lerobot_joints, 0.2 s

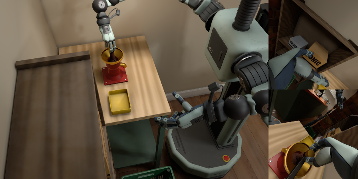R joints 124 25 17 62 -25 -72 -82, 569 -210 1007, 0 0 -100, -12 99 0, 22, tips 13 22 105, 20 56 105, 4 57 105, -8 36 47. L joints 157 94 72 128 68 -2 35, 452 311 1197, 57 -79 -22, -71 -61 35, 81, tips 13 11 103, 20 -89 104, 5 -89 105, -9 -33 56. Torso joints 701. Base. Camera 623 716 1833, -11 -61 -78, -98 20 -2
{"right_j1.pos": 124.2, "right_j2.pos": 24.8, "right_j3.pos": 17.0, "right_j4.pos": 62.2, "right_j5.pos": -25.1, "right_j6.pos": -71.9, "right_j7.pos": -81.9, "right_grip.pos": 28, "right_thumb_x.pos": 13.3, "right_thumb_y.pos": 21.8, "right_thumb_z.pos": 104.6, "right_index_x.pos": 20.1, "right_index_y.pos": 56.2, "right_index_z.pos": 105.3, "right_middle_x.pos": 4.4, "right_middle_y.pos": 57.4, "right_middle_z.pos": 105.3, "right_ring_x.pos": -8.2, "right_ring_y.pos": 35.7, "right_ring_z.pos": 47.2, "left_j1.pos": 157.3, "left_j2.pos": 94.2, "left_j3.pos": 71.9, "left_j4.pos": 128.5, "left_j5.pos": 67.9, "left_j6.pos": -2.5, "left_j7.pos": 34.8, "left_grip.pos": 100, "left_thumb_x.pos": 12.6, "left_thumb_y.pos": 10.6, "left_thumb_z.pos": 103.2, "left_index_x.pos": 19.8, "left_index_y.pos": -88.9, "left_index_z.pos": 104.3, "left_middle_x.pos": 5.3, "left_middle_y.pos": -89.4, "left_middle_z.pos": 105.3, "left_ring_x.pos": -8.7, "left_ring_y.pos": -33.3, "left_ring_z.pos": 55.6, "t1.pos": 700.7, "forward.pos": 0.0, "left.pos": 0.0, "turn_left.pos": 0.0}

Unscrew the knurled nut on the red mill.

{"right_j1.pos": 135.3, "right_j2.pos": 27.3, "right_j3.pos": 13.1, "right_j4.pos": 80.4, "right_j5.pos": -12.6, "right_j6.pos": -48.7, "right_j7.pos": -71.7, "right_grip.pos": 28, "right_thumb_x.pos": 13.1, "right_thumb_y.pos": 22.7, "right_thumb_z.pos": 104.0, "right_index_x.pos": 20.1, "right_index_y.pos": 57.2, "right_index_z.pos": 105.3, "right_middle_x.pos": 4.1, "right_middle_y.pos": 58.3, "right_middle_z.pos": 105.2, "right_ring_x.pos": -8.2, "right_ring_y.pos": 35.7, "right_ring_z.pos": 47.2, "left_j1.pos": 157.3, "left_j2.pos": 94.1, "left_j3.pos": 71.9, "left_j4.pos": 128.4, "left_j5.pos": 68.0, "left_j6.pos": -2.5, "left_j7.pos": 34.8, "left_grip.pos": 100, "left_thumb_x.pos": 12.6, "left_thumb_y.pos": 10.3, "left_thumb_z.pos": 103.3, "left_index_x.pos": 19.9, "left_index_y.pos": -89.0, "left_index_z.pos": 104.3, "left_middle_x.pos": 4.9, "left_middle_y.pos": -89.5, "left_middle_z.pos": 105.3, "left_ring_x.pos": -8.7, "left_ring_y.pos": -33.3, "left_ring_z.pos": 55.5, "t1.pos": 700.2, "forward.pos": -0.1, "left.pos": 0.2, "turn_left.pos": 0.0}
